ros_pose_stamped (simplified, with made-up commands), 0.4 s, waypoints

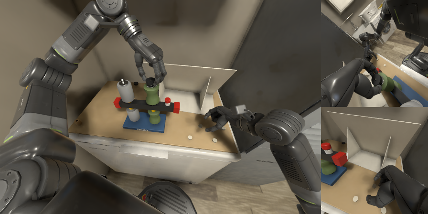R 421 -40 958, -13 49 -86, 97 26 0, 32, tips 16 15 124, 15 79 125, 6 43 74, -10 40 66, -22 39 59. L 390 205 1141, 0 1 -100, 7 100 1, 34, tips 16 -23 124, 25 -72 126, 7 -72 125, -10 -43 56, -22 -42 51. Base. Head 23 44. Camera 97 34 1357, 62 29 -73, 40 -92 -2
right_pose: {position: {x: 0.4206, y: -0.0402, z: 0.9584}, orientation: {x: -0.588, y: -0.766, z: -0.160, w: 0.205}}
right_gripper: {position: 0.0315}
right_thumb: {thumb_x: 0.0156, thumb_y: 0.0148, thumb_z: 0.1242}
right_index: {index_x: 0.0147, index_y: 0.0791, index_z: 0.1249}
right_middle: {middle_x: 0.0064, middle_y: 0.0435, middle_z: 0.0738}
right_ring: {ring_x: -0.0097, ring_y: 0.0399, ring_z: 0.0660}
right_little: {little_x: -0.0217, little_y: 0.0394, little_z: 0.0595}
left_pose: {position: {x: 0.3896, y: 0.2054, z: 1.1407}, orientation: {x: -0.033, y: -0.999, z: -0.003, w: 0.003}}
left_gripper: {position: 0.0335}
left_thumb: {thumb_x: 0.0161, thumb_y: -0.0232, thumb_z: 0.1242}
left_index: {index_x: 0.0247, index_y: -0.0718, index_z: 0.1257}
left_middle: {middle_x: 0.0066, middle_y: -0.0716, middle_z: 0.1253}
left_ring: {ring_x: -0.0099, ring_y: -0.0431, ring_z: 0.0558}
left_little: {little_x: -0.0220, little_y: -0.0423, little_z: 0.0507}
base: {forward: 0.0000, left: 0.0000, turn_left: 0.000}
head: {pan: 0.409, tilt: 0.769}

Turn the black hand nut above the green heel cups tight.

right_pose: {position: {x: 0.4201, y: -0.0400, z: 0.9587}, orientation: {x: -0.588, y: -0.766, z: -0.160, w: 0.205}}
right_gripper: {position: 0.0317}
right_thumb: {thumb_x: 0.0161, thumb_y: 0.0146, thumb_z: 0.1247}
right_index: {index_x: 0.0147, index_y: 0.0792, index_z: 0.1249}
right_middle: {middle_x: 0.0064, middle_y: 0.0435, middle_z: 0.0739}
right_little: {little_x: -0.0216, little_y: 0.0394, little_z: 0.0596}
left_pose: {position: {x: 0.3882, y: 0.2054, z: 1.1405}, orientation: {x: 0.361, y: -0.932, z: -0.004, w: 0.001}}
left_gripper: {position: 0.0375}
left_thumb: {thumb_x: 0.0161, thumb_y: -0.0204, thumb_z: 0.1242}
left_index: {index_x: 0.0237, index_y: -0.0734, index_z: 0.1258}
left_middle: {middle_x: 0.0066, middle_y: -0.0740, middle_z: 0.1254}
left_ring: {ring_x: -0.0099, ring_y: -0.0421, ring_z: 0.0598}
left_little: {little_x: -0.0220, little_y: -0.0413, little_z: 0.0537}
base: {forward: -0.0002, left: 0.0001, turn_left: 0.001}
